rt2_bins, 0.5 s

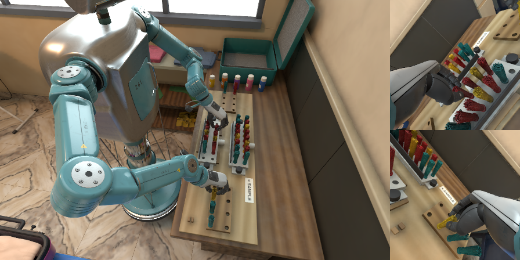R 460 -290 910, 0 0 -100, 98 22 0, 13, tips 16 32 124, 21 60 125, 4 60 125. L 435 17 924, 1 3 -100, -98 20 -1, 12, tips 15 -32 124, 22 -58 125, 4 -61 125. Base. Camera 454 -644 1628, -12 66 -74, 98 17 -1

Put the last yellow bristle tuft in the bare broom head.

0 128 131 156 128 128 128 254 128 128 128 128 128 128 129 127 128 128 128 125 128 128 128 207 127 139 131 129 120 130 128 122 129 128 128 128
